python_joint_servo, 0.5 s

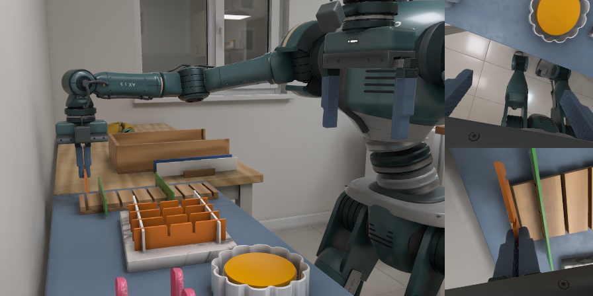R joints 72 48 -66 61 -105 93 -72, 562 -408 88, 0 0 -100, -99 12 0, 3. L joints 103 54 -77 134 -68 101 -98, 299 182 253, 0 0 -100, 0 -100 0, 110. Torso joints 424. Base. Camera 721 576 324, -46 -87 -19, -88 47 0
right.servo_j([1.254, 0.833, -1.157, 1.071, -1.837, 1.618, -1.258])
right.gripper.move(0.003)
left.servo_j([1.793, 0.951, -1.349, 2.332, -1.193, 1.766, -1.708])
left.gripper.move(0.110)
torso.move(0.424)
base.move(0.000, 0.000, 0.000)

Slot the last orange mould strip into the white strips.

right.servo_j([1.251, 0.918, -1.159, 1.394, -1.786, 1.685, -1.436])
right.gripper.move(0.000)
